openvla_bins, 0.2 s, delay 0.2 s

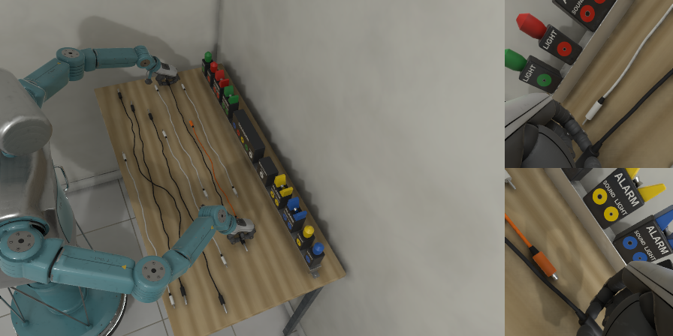R -36 252 1413, -3 74 68, 91 -27 33, 2, tips 18 34 106, 19 58 108, 6 44 67. L -374 -372 1828, -20 42 89, -90 27 -33, 2, tips 18 -34 106, 18 -58 107, 6 -44 66. Base. Camera 1295, 11 -59 -80

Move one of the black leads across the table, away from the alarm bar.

121 118 96 128 127 127 0 128 128 128 128 128 128 128 128 127 115 120 93 128 127 127 0 128 128 128 128 128 128 128 127 128 128 128 128
